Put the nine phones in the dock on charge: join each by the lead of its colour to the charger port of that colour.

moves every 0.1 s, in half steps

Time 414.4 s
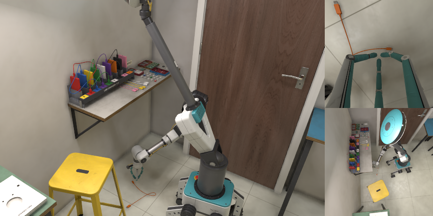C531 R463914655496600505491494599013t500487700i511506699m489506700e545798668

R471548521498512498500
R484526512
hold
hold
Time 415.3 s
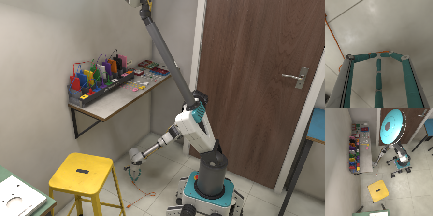C531 R459923658498600505496495600013t500487700i511506699m489506700e537799662

R496536502
R496536504
R496532502
R500520502
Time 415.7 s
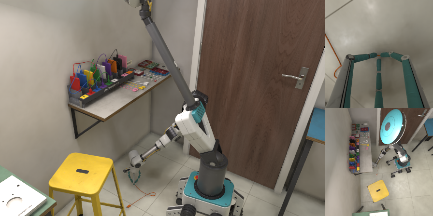C531 R458929659498600504496495600013t500487700i511506699m489506700e532799656

R500508500
hold
hold
hold
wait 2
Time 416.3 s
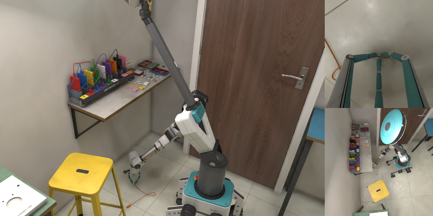C531 R458931659498600505496495600013t500487700i511506699m489506700e531799655

hold
R500494500
hold
R502494500
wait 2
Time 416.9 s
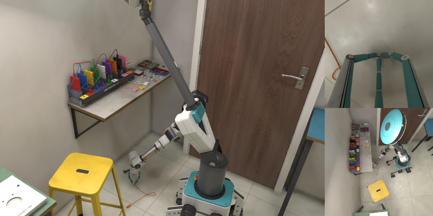C531 R458930659498600505496495600013t500487700i511506699m489506700e531799655

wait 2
R500498500
R500502500
hold
R500504498
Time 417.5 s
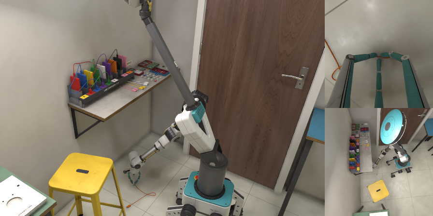C531 R458931659498600505496495600013t500487700i511506699m489506700e530799654

R502504500
R502504500
R502502500
R500502500
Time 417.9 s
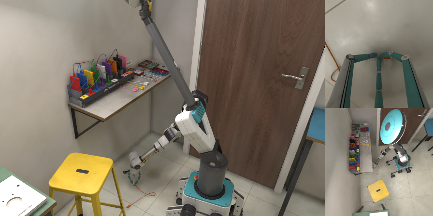C531 R458932659498600505496495600013t500487700i511506699m489506700e529799653

R502504500
R500504500
R502504498
R502496500
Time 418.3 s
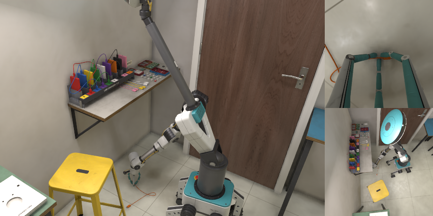C531 R458933659498600505496495600013t500487699i511506699m489506700e528798652

hold
Rm499500500
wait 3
R502498498
R502500498t500503500i498499500m503498500
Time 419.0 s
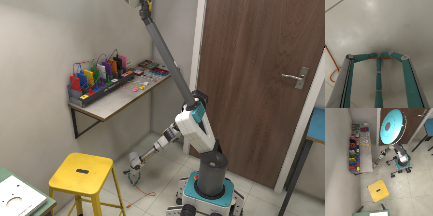C531 R458933659497600505496495600013t500487700i511506699m488507700e528799652

Rt500505500i496498500m505497500
R502500500t500505500
Rt500505500i496498500m505497500
Rt500506500i496498500m505497500
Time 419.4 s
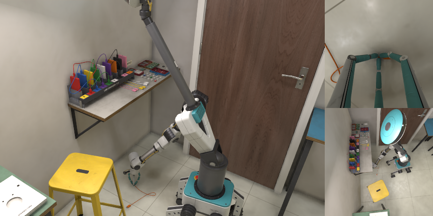C531 R458933659498600504496496600005t500491700i508504699m492504700e528799652

Rt500506500i495498500m506497500
Rt500506500i495498500
Rt500507499i494497499m507497499
Rt500508499i493497499m508497499
Ri493496499
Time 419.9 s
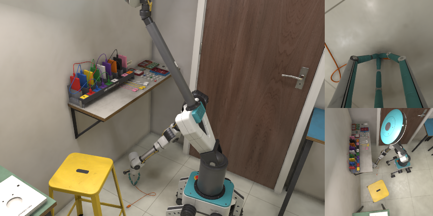C531 R458932659498600504496495600001t500495701i506503701m493504702e528799652

Rm509496498
Rt500509497i491495496m510495496
Rt500513495i487493494m515492494
hold
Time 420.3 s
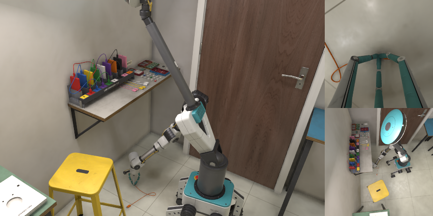C531 R458932659498600504496496600000t500495701i505503701m493504701e528799652

R502502502
R506492500
R510478496
R512464494
R512454492t500510496i490494495m511493495
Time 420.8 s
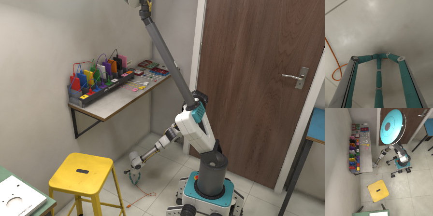C531 R459930658498600505496495600000t500496701i505503701m493504701e532799655

R514454492t500509497i491494496m511493496
R514460492
R508472494
R504484496
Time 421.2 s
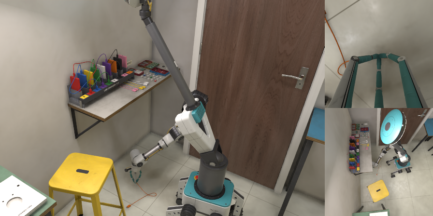C531 R461924657497600505496495600000t500495701i505503701m493504702e539800660

hold
hold
hold
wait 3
R500500500
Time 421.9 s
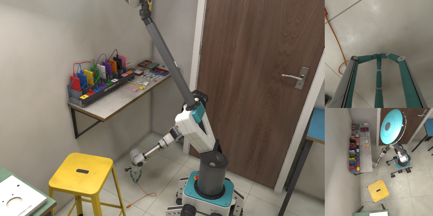C531 R461923657498600505496495600000t500495701i505503701m493504702e539800661

hold
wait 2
R502496500
hold
R504494498
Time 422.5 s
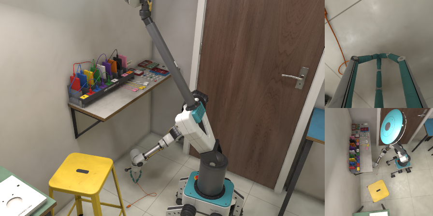C531 R461923657498600505496495600000t500495701i505503701m493504702e539800660

R510480490500494502500
R518462480502488502500
R531440469502478502500e551496541
R541420459502472502500e561490549
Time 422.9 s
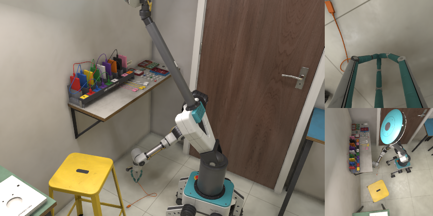C531 R463920655497600505492495600000t500495701i505503701m493504702e545800664

R549406449502468504500e567486556
R553398443504464504500e565484552
R555396439504458502500t500510496m511493495e555482549
R553394437504454502500i489494495m512493495e541480545
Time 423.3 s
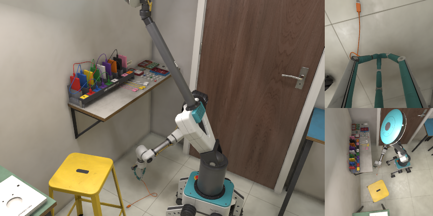C531 R472902645493600506470492595000t500496701i505503701m493504702e556797673

R552394435504448500500t500511496i488493495m513492495
R550396431506444500500t500512495i487493494m514491494
R548398429506438498500i487492494
R546398425508434498500e491484524
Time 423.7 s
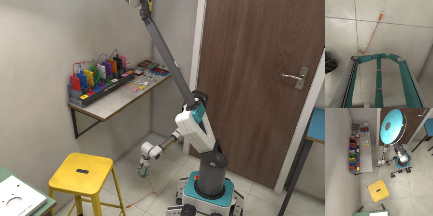C531 R479887635490599506446490583000t500496701i505503701m494504702e561794679

R544400425508430496500e477486521
R544400423510426496500e468488515
R544402423510426496500e462492507
R542402423510426496500e456494501
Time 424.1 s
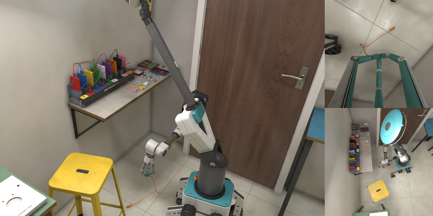C531 R487868621489599507414487549000t500496701i505503701m494504702e557792682

R540406425508428496500
R538412431508434494500
R531428443508446492500
R523444457508460490500
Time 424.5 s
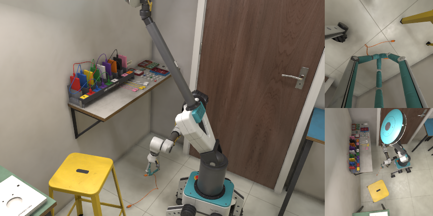C531 R493854609488599507401487512000t500497701i505503701m494504702e550792680

R513466472506478492500
R506482486504490494500
hold
hold
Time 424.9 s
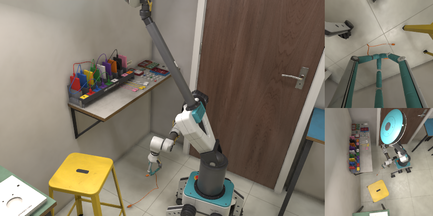C531 R495850606491599509400491501000t500497701i505503701m494504702e545793677

hold
hold
hold
hold
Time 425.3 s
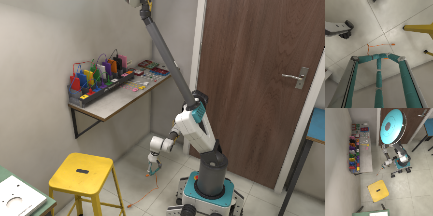C531 R495849606491599509400491501000t500497701i505503701m494504701e545793677

hold
R500496498
R498490500e508494496
R498480500500500502500e520490488
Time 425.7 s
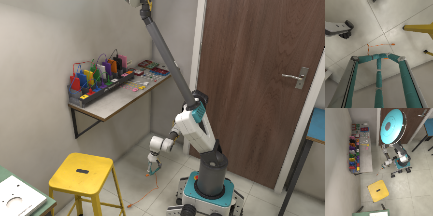C531 R495849606491599509400491501000t500497701i505503701m494504701e545793677

R498468500e528480485
R498458498502500502500e530470481
R498448500e528458481
R498440500502500502500e528452481
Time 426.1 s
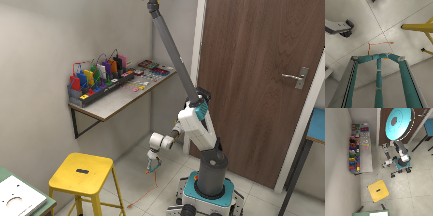C531 R494841606490599510401490501000t500497701i505503701m494504701e550789674

R500432500e528450481
R500434498e526448483
R500436498e522446485
R500440498e520444488
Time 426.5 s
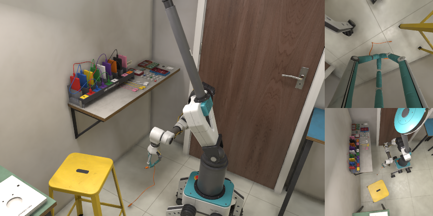C531 R494830606490599510401489501000t500497701i505503701m494504701e554780670

R500442500e518442488
R502442498e518442490
R502446498e518442490
R500444498e518442490
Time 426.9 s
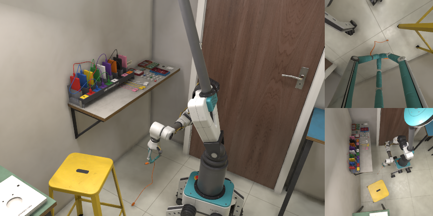C531 R494821606490599510401489501000t500497701i505503701m494504701e557771668

R500446500e518440492
R500444500e518440490
R502446498e518440492
R502444498e516442490
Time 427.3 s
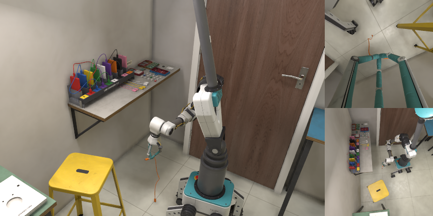C531 R494812607490599510401489501000t500497701i505503701m494504701e560761666

R502446498e516442490
R502442498e514442490
R502446498e514442490
R502446498e514444490
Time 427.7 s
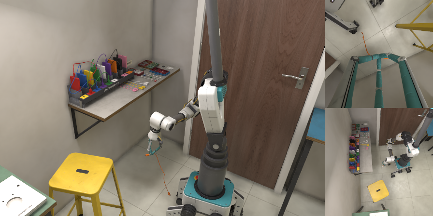C531 R494803607490599510401489501000t500497701i505503701m494504702e562751664

R502448498e514444490
R502448498e514444490
R502446498e514444490
R502446498e514444490
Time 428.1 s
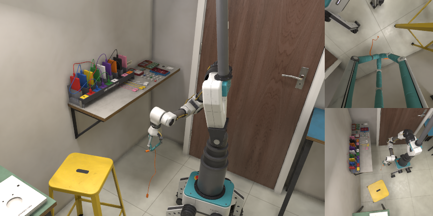C531 R494794606490599510401489501000t500497701i505503701m494504701e565742662

R502446498e514446488
R502448498e514446488
R502446498500500498500e512446488
R502446498e512446488
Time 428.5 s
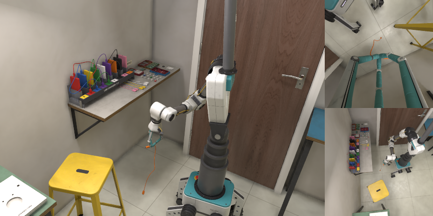C531 R495787606490599510401490501000t500497701i505503701m494504701e567733660

R502446498e514448486
R502450498e516450486
R502454498e516452486
R500460498500500500500e516454486
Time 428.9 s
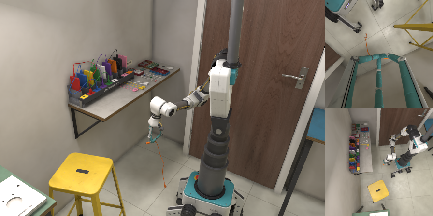C531 R495777606491599510400490501000t500497701i505503701m494504702e569724657

R502470498e516466486
Re514482486
R502490496
hold
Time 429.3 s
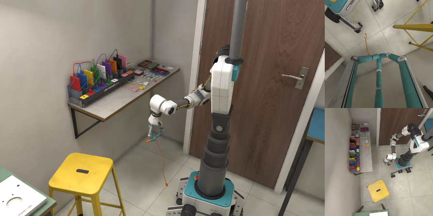C531 R495775606491599509400491501000t500497701i505503701m494504702e571720655

R500496498500500500500
hold
hold
hold
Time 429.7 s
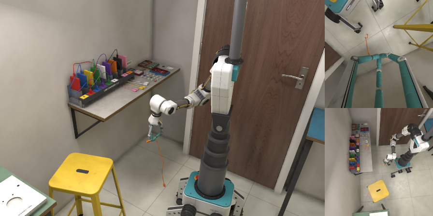C531 R495775606491599509400491501000t500497701i505503701m494504702e571720655

hold
hold
hold
R502494498
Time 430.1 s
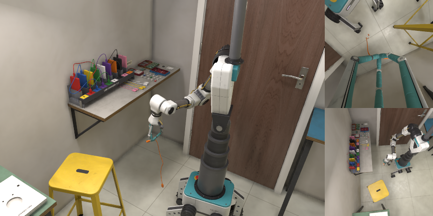C531 R495775606491599509400491501000t500497701i505503701m494504702e571720655

R500488498e508496490
R500476500e512488484
R500462498e514476480
R500450498e514464480
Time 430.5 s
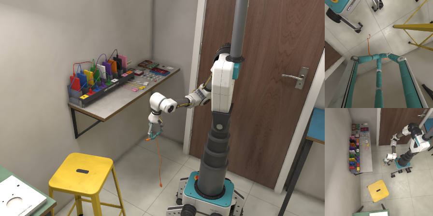C531 R495771606491599509400491501000t500497701i505503701m494504701e573718652

R500440498e512456480
R500432498e510452480
R502436498e510450484
R502438498e510450486
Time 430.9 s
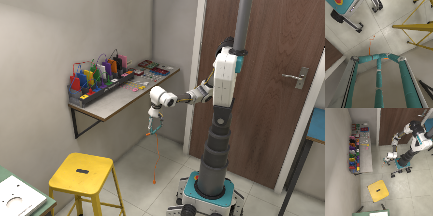C531 R495760606491599509400491501000t500497701i505503701m494504701e574711649

R500442498e508450488
R502446498e508450490
R502448498e508450490
R502448498e508450492
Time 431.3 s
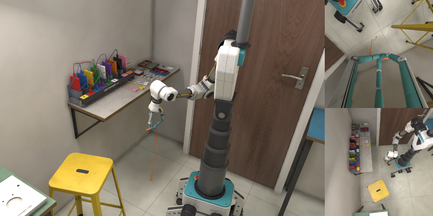C531 R495751606491599509400491501000t500497701i505503701m494504701e576702647

R500446498e506450490
R500444498e506450490
R502448498e508450490
R502444496e506450490
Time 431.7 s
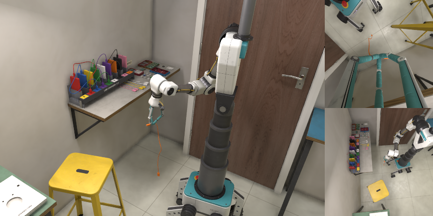C531 R495742606491599509400491501000t500497701i505503701m494504701e577694645

R502446496e506450490
R500446498e506450490
R500448498e506450490
R500446498e506450490
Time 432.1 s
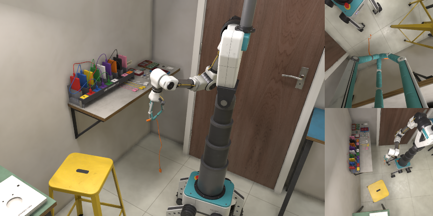C531 R495734606491599509400491501000t500497701i505503701m494504702e578685643

R502444498e508452486
R502446498e508452484
R502454498e510454484
R500466498e510462484
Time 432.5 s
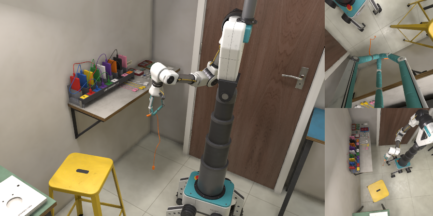C531 R495725606491599509400491501000t500497701i505503701m494504701e579677640

R502480498e510478484
hold
hold
hold
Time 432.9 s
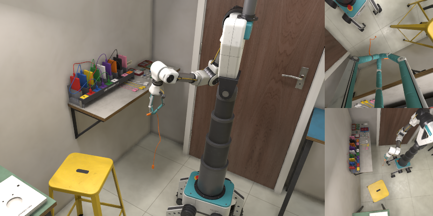C531 R495724606491599509400491501000t500497701i505503701m494504701e580675638

hold
R500496498
hold
hold
